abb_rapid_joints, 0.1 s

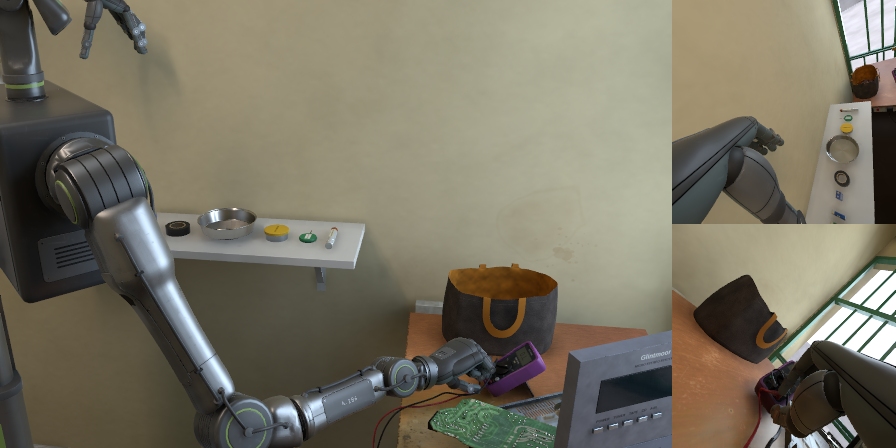R joints 10 22 79 -2 -13 14, 733 -455 46, 64 -20 -74, 77 7 64, 6, tips 18 38 148, 18 73 149, 8 52 88, -12 48 78, -25 47 71. L joints 47 130 134 123 -72 48, 333 371 661, 0 0 -100, -100 0 0, 114, tips 18 13 147, 25 -124 148, 5 -124 149, -15 -125 145, -33 -123 122. Torso joints 793. Camera -230 -1247 889, 55 74 -38, 80 -60 0
T_ROB_R: MoveAbsJ [10.3,22.0,79.1,-2.5,-13.2,13.6], vmax, fine, tool0;
T_ROB_R: g_MoveTo 6.2;
T_ROB_R: Set_thumb [17.8,38.4,147.9];
T_ROB_R: Set_index [18.4,72.7,149.1];
T_ROB_R: Set_middle [7.5,52.0,88.2];
T_ROB_R: Set_ring [-11.6,47.5,78.2];
T_ROB_R: Set_little [-25.5,46.7,70.7];
T_ROB_L: MoveAbsJ [46.5,130.0,133.5,123.4,-72.3,47.9], vmax, fine, tool0;
T_ROB_L: g_MoveTo 114.2;
T_ROB_L: Set_thumb [17.9,12.6,147.0];
T_ROB_L: Set_index [25.1,-124.1,148.4];
T_ROB_L: Set_middle [4.8,-124.5,149.1];
T_ROB_L: Set_ring [-14.9,-125.3,144.6];
T_ROB_L: Set_little [-33.4,-123.0,122.4];
Set_torso [792.9];

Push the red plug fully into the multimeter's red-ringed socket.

T_ROB_R: MoveAbsJ [11.1,22.0,76.3,-1.6,-13.6,12.8], vmax, fine, tool0;
T_ROB_R: g_MoveTo 2.3;
T_ROB_R: Set_thumb [18.0,38.8,148.3];
T_ROB_R: Set_index [19.0,64.9,147.4];
T_ROB_R: Set_middle [7.4,52.0,88.0];
T_ROB_R: Set_ring [-11.7,47.9,78.0];
T_ROB_R: Set_little [-25.0,46.7,70.7];
T_ROB_L: MoveAbsJ [44.7,132.1,133.1,124.2,-70.0,46.6], vmax, fine, tool0;
Set_torso [791.9];
